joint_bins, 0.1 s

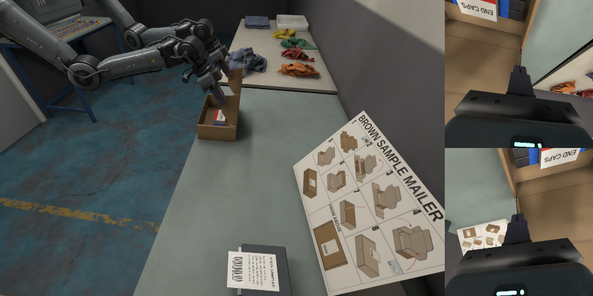R joints 33 -7 -18 72 27 -74 -7, 695 -120 977, 52 -2 -85, 4 100 0, 2. L joints 33 -3 -20 73 15 -76 7, 694 119 977, 51 2 -86, -4 100 0, 2. Torso joints 517. Base. Camera 777 -822 1394, -8 72 -69, 99 12 0

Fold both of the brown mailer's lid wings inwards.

117 130 124 140 131 137 128 0 117 132 124 141 131 137 129 0 128 128 128 128
